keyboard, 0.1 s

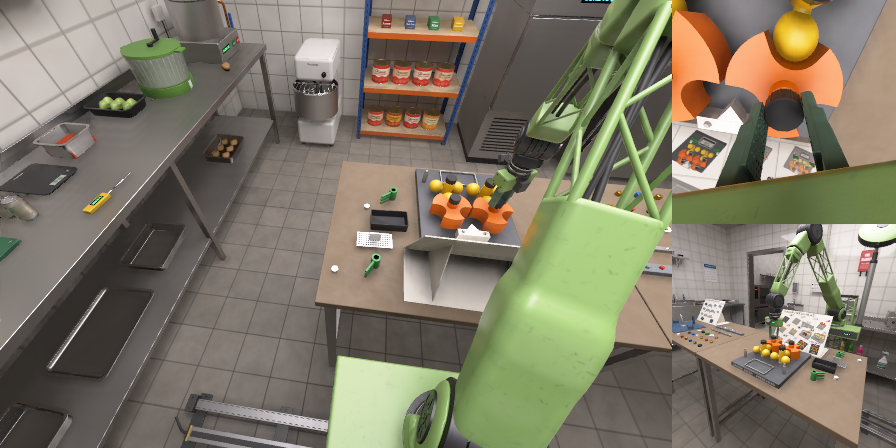R 533 658 638, 0 100 0, 94 0 33, 35. Base. Camera 772, 0 77 64, 100 0 0

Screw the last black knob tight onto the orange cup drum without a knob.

> s1 e9 x9
